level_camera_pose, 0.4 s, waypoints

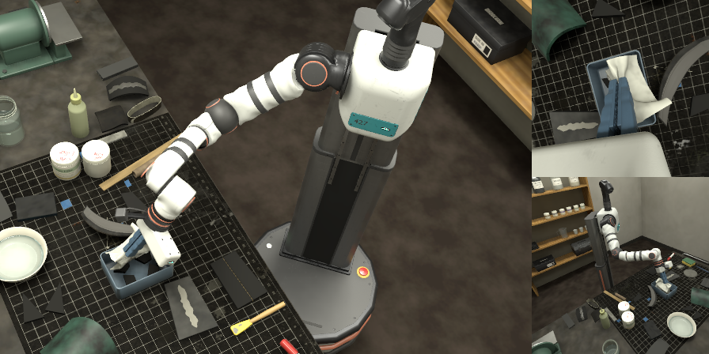R -140 1480 837, -50 84 -22, -51 -8 86, 2. Camera 1588, 10 80 59, 99 -12 0
R465870459450584478449492586002

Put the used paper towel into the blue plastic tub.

R466880456453584475449497586000
